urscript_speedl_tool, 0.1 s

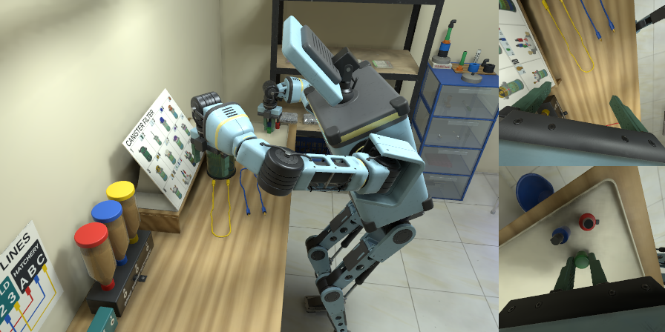R 99 948 1677, 0 100 0, 92 0 -39, 26. L -123 695 993, 0 100 0, 79 0 -62, 110. Base. Camera 977, 0 57 82, 100 0 0

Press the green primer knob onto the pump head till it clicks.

speedl(in_tool([0.000, 0.000, 0.000, 0.00, 0.00, 0.00]), a=5) # right
rq_move(225) # right
speedl(in_tool([0.000, 0.000, 0.000, 0.00, 0.00, 0.00]), a=5) # left
rq_move(0) # left
set_base([0.000, 0.000, 0.00])
